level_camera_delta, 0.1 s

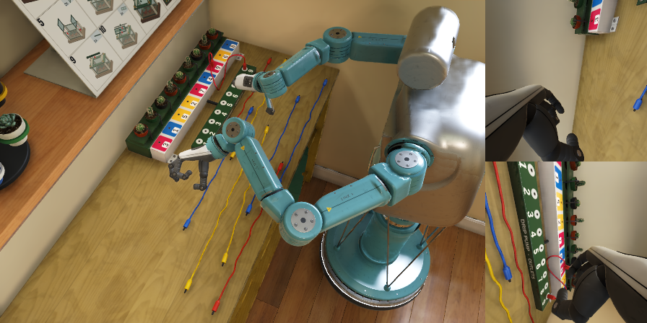R 29 1094 1116, 19 71 68, -96 0 26, 12, tips 17 28 107, 18 66 107, 6 44 74. L -154 1018 645, -30 71 -64, 91 0 -42, 27, tips 16 -17 106, 16 -76 107, 6 -44 74. Base. Camera 2035, 0 81 58, 100 0 0

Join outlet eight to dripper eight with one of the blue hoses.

R500509500500501500501t500500500i500500500m500500500 L499508500500500500499t500499500i500501500m500500500 B500500500
